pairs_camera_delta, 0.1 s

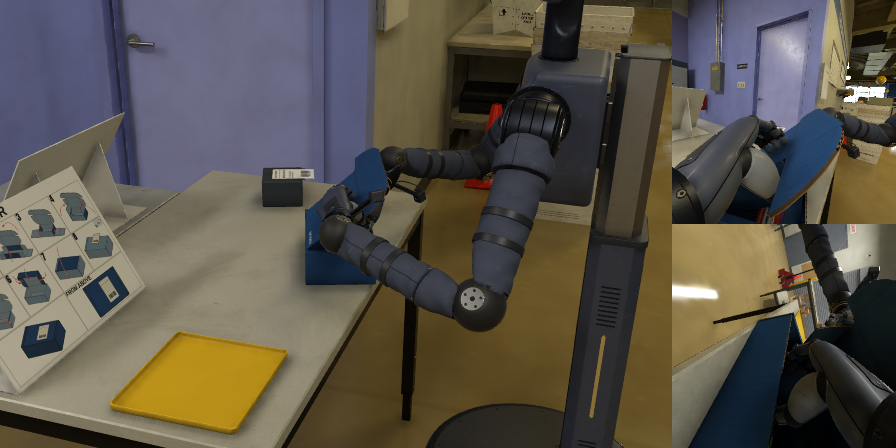R 31 37 1852, -59 78 20, -1 25 -97, 60, tips 13 10 124, 21 84 125, 4 84 125, -13 86 122, -28 87 109. L 46 -33 1746, 44 18 88, 51 75 -41, 53, tips 15 -13 124, 21 -81 125, 4 -81 125, -12 -81 122, -27 -78 110. Base. Camera 1572, 1 -92 -39

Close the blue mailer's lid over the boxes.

R: position x=+1 y=+10 z=+5 rotation rx=-1.6 ry=+0.3 rz=-1.5 grip=+11 thumb thumb_x=+20 thumb_y=-10 thumb_z=-1 index index_x=+0 index_y=+7 index_z=+0 middle middle_x=+0 middle_y=+7 middle_z=+0 ring ring_x=+0 ring_y=+7 ring_z=+0 little little_x=+0 little_y=+4 little_z=-1 | L: position x=-2 y=+1 z=+2 rotation rx=-0.1 ry=+0.1 rz=-0.2 grip=-1 thumb thumb_x=+0 thumb_y=-1 thumb_z=+0 index index_x=+0 index_y=+0 index_z=+0 middle middle_x=+0 middle_y=+0 middle_z=+1 ring ring_x=-1 ring_y=+0 ring_z=+0 little little_x=+0 little_y=+0 little_z=+0 | base forward=+0 left=+0 turn_left=+0.0
